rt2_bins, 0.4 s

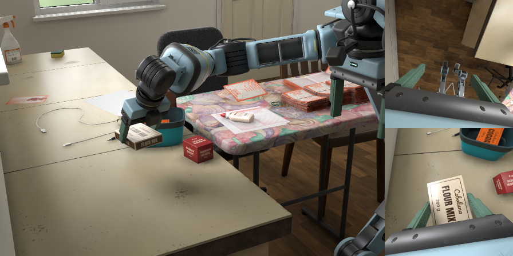R 671 -366 862, 13 -48 -87, -97 -22 -2, 84. L 401 130 1015, 0 0 -100, 0 -100 0, 110. Camera 985 720 1326, -37 -85 -38, -91 41 -4

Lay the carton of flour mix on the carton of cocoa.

0 91 59 132 127 126 78 69 128 128 128 128 128 128 0
